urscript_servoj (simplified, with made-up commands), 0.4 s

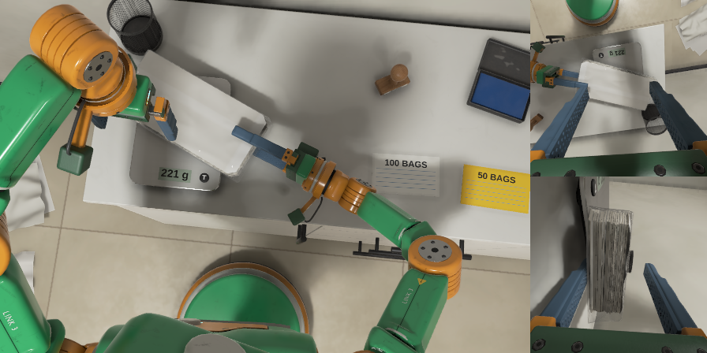R joints 54 38 -104 71 -141 -43 -68, 432 -9 59, 42 90 -6, 3 6 100, 67. L joints 139 13 -120 58 137 -106 31, 379 112 323, -3 2 -100, 12 99 2, 80. Torso joints 774. Camera 218 -58 953, 16 0 -99, 5 -100 0
right: servoj([0.9343, 0.6637, -1.8201, 1.2325, -2.4642, -0.7505, -1.1840])
right: rq_move(40)
left: servoj([2.4251, 0.2330, -2.0880, 1.0169, 2.3956, -1.8451, 0.5402])
left: rq_move(0)
set_torso([0.774])

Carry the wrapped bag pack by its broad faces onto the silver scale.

right: servoj([0.9234, 0.6497, -1.8199, 1.2045, -2.4655, -0.7690, -1.1836])
right: rq_move(0)
